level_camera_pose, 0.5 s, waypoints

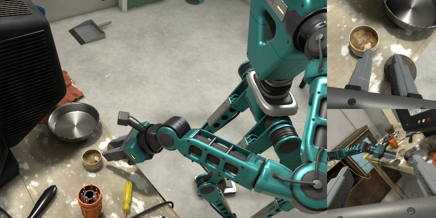R -109 466 990, 1 7 -100, -92 39 2, 94. L -79 683 532, -69 67 26, 36 1 93, 31. Camera 721, 6 70 71, 100 -8 0
R473616497501507400408539502094 L480671383431567526536501593031

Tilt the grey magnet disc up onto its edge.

L484671392425558533541500591071
